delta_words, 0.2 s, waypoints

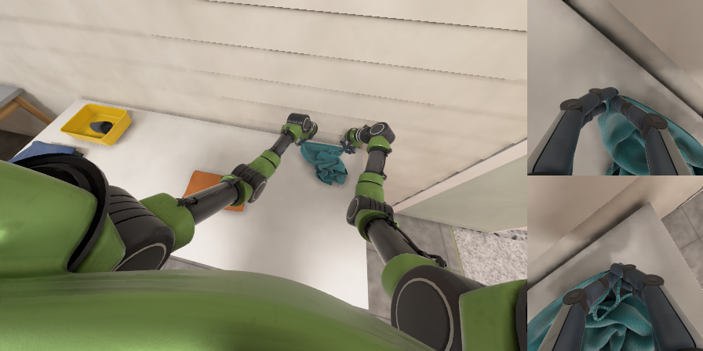R 432 740 567, 11 97 23, 74 8 -67, 0, tips 0 -3 146, 12 2 147, -12 12 147. L 207 739 613, -1 97 25, 95 -8 32, 0, tips 0 3 145, 12 -8 148, -12 -18 145. Base. Camera 1610, 0 88 48, 100 0 0

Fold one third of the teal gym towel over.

R left 3 up 24 near 5 tipaway 3 ccw 2 tipleft 1 open 1t500510496i500492497m500492497 L left 4 up 24 near 6 tipaway 2 cw 1 tipright 2t500492496i500511496m500500500 B500499500
